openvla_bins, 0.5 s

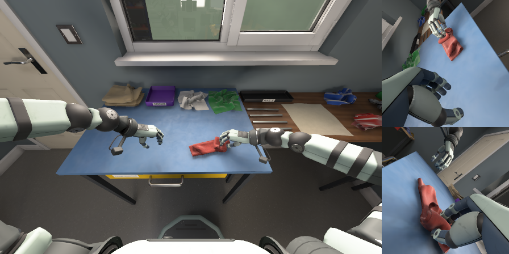R 151 80 582, -46 48 75, -84 -52 -18, 11, tips 13 26 104, 18 49 106, 3 50 106, -10 49 103. L -154 71 523, 1 65 76, -91 32 -27, 36, tips 13 -15 104, 18 -64 105, 3 -63 105, -11 -64 102. Base. Head 0 49. Camera 1328, 0 -66 -75

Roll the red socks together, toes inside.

124 128 129 136 113 141 0 128 127 127 128 126 128 128 121 128 128 122 128 128 128 128 128 128 128 112 128 128 128 128 128 128 128 128 128 128 128 128 128 128 128 128 128
